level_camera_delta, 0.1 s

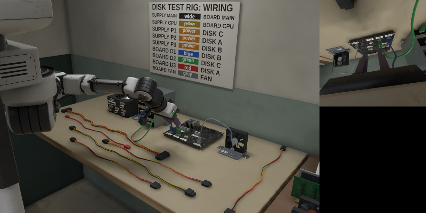R 55 442 1037, 45 75 49, -74 1 67, 29. Base. Camera 549, 0 34 94, 100 0 0

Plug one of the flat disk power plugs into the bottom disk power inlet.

R495467463488499511504
